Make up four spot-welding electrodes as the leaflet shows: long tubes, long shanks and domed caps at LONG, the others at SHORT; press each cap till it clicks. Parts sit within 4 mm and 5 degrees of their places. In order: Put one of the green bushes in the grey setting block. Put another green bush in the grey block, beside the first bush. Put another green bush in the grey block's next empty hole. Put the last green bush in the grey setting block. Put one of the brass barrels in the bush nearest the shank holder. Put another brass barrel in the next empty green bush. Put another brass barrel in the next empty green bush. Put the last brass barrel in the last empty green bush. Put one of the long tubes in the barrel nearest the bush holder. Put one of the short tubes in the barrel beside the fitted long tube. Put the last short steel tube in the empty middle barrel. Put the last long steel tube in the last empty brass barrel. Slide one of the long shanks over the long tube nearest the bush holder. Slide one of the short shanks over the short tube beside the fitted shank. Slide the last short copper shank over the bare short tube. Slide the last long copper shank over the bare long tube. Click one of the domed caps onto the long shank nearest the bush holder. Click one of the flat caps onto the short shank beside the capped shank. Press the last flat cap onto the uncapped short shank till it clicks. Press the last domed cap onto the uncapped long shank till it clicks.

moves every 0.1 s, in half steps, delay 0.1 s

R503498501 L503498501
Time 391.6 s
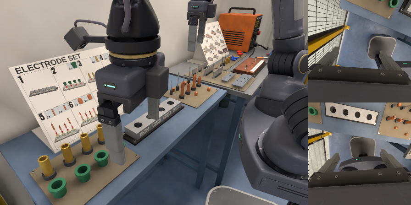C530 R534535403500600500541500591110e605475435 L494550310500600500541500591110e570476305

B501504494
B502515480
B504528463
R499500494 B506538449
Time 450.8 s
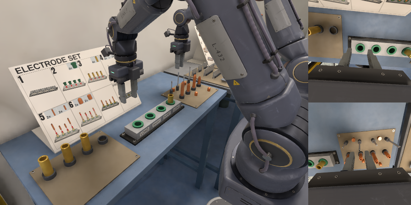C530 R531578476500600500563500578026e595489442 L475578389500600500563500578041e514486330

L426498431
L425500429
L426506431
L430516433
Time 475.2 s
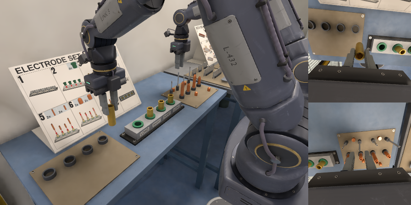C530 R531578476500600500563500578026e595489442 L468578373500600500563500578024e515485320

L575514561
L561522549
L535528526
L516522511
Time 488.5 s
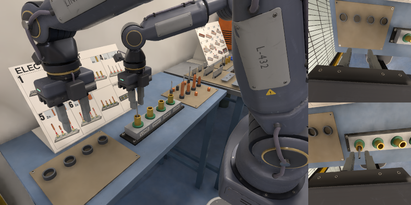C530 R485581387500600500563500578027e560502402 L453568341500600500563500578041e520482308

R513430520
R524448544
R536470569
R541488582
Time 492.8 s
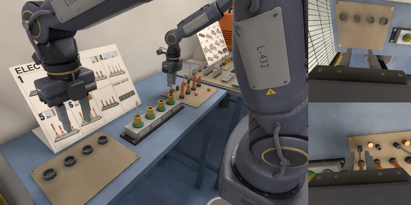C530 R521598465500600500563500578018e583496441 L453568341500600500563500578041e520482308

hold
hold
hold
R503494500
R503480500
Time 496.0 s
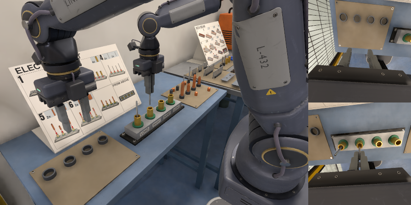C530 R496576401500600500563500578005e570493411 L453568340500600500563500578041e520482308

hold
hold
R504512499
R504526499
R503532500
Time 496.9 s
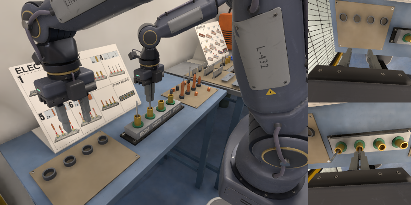C530 R496585401500600500563500578005e567495411 L453568341500600500563500578041e520482308

R503520500
R503522500
R503520500
R503510500
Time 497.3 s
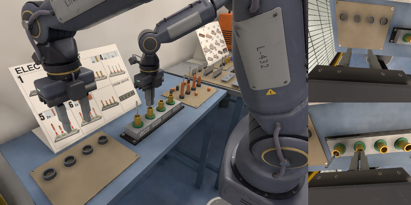C530 R496590401500600500563500578005e566496411 L453568341500600500563500578041e520482308

R503502500
hold
hold
R503498500500500500522
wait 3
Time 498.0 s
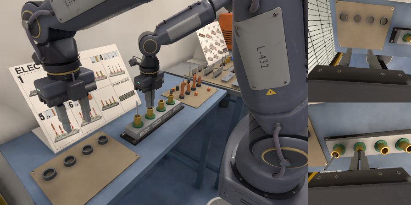C530 R496591401500600500563500578006e565497411 L453568341500600500563500578041e520482308

hold
hold
R503496500
R503480500
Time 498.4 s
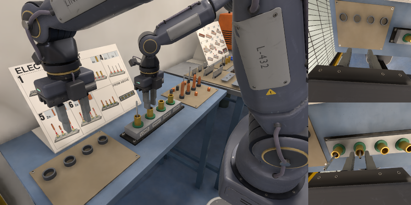C530 R496591401500600500563500578027e565497411 L453568341500600500563500578041e520482308

R503462500
R505440504
R510428513
R521436534
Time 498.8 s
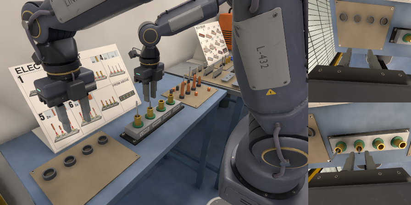C530 R496581402500600500563500578027e568494411 L453568341500600500563500578041e520482308

R532456554
R539472573
R543486581
R547496587
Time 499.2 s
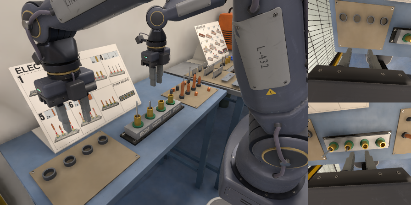C530 R504572417500600500563500578027e578488419 L453568341500600500563500578041e520482308

R547502587
R550504590
R551504592
R550504590
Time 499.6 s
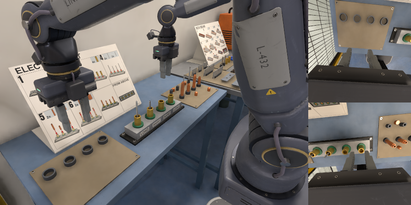C530 R514573437500600500563500578027e587485427 L453568341500600500563500578041e520483308

R549506589
R550506590
R550506593
R547504590
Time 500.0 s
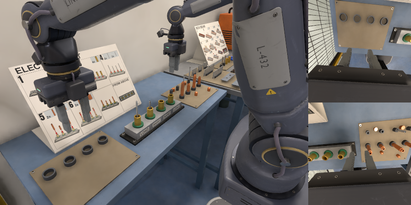C530 R525575457500600500563500578027e594486435 L453568341500600500563500578041e520482308

R547506587
R549510589
R547516587
R544526582
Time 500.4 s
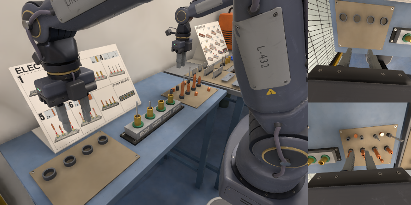C530 R535577477500600500563500578027e598488441 L453568341500600500563500578041e520482308

R540538575
R527538548
R513534520
R506520505
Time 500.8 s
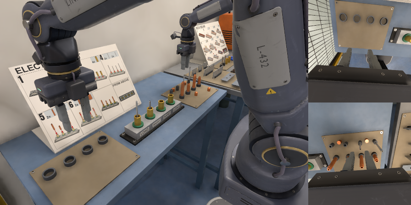C530 R540584488500600500563500578027e598491446 L453568341500600500563500578041e520482308

hold
hold
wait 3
R500498497
hold
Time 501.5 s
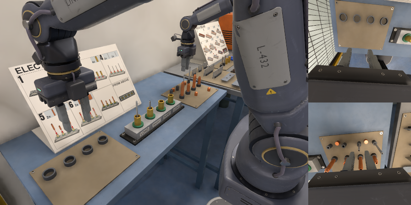C530 R541586488500600500563500578027e598492447 L453568341500600500563500578041e520482308

hold
hold
R502512499
R499526498
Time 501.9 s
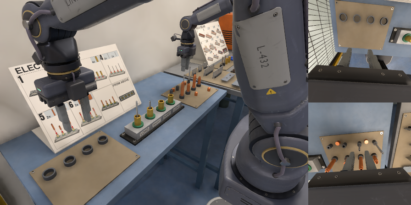C530 R541587488500600500563500578027e597492447 L453568341500600500563500578041e520482308

R500536500
R500540500
R502538499
R502528499
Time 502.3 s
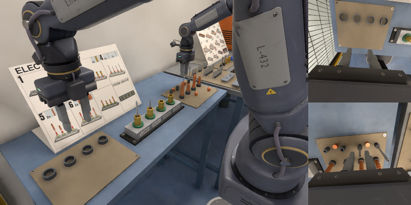C530 R540596488500600500563500578027e594495450 L453568341500600500563500578041e520482308

R502514499
hold
hold
R503498500501500502474
hold
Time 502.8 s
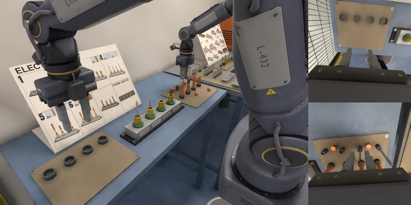C530 R540598488500600500563500578027e594496450 L453568341500600500563500578041e520482308

R502498499500500500500
hold
hold
hold
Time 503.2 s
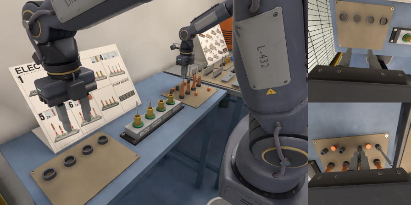C530 R540598488500600500563500578005e594496450 L453568341500600500563500578041e520482308

R502496499
R502480499
R502460499
R501436494
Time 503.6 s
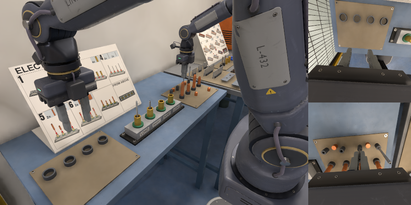C530 R540595488500600500563500578005e594495449 L453568341500600500563500578041e520482308

R496424485
R487428464
R476442443
R468458426
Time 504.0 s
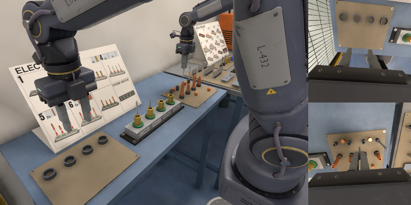C530 R537579480500600500563500578005e598488443 L454568341500600500563500578041e520482308

R465470416
R460478407
R458482403
R457484402
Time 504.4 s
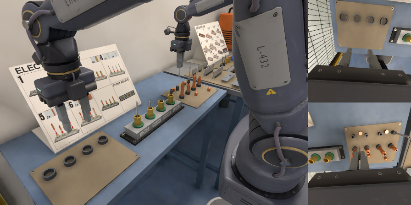C530 R528573461500600500563500578005e596485435 L453568341500600500563500578041e520482308

R458486403
R459488405
R459488405
R458488403
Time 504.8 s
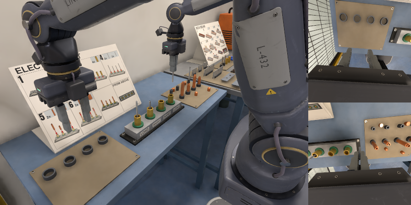C530 R518571440500600500563500578005e591484428 L453568341500600500563500578041e520482308

R458492401
R460504407
R464514414
R476524443
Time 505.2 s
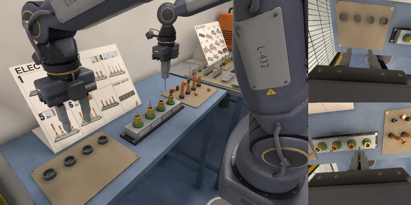C530 R509572419500600500563499578005e582485419 L453568340500600500563500578041e520482308

R489530470
R497520490
hold
hold
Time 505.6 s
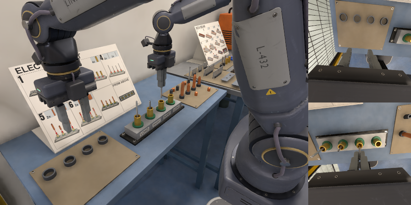C530 R507576415500600500563500578005e579487418 L453568341500600500563500578041e520482308

hold
hold
hold
R504498502
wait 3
R503512500
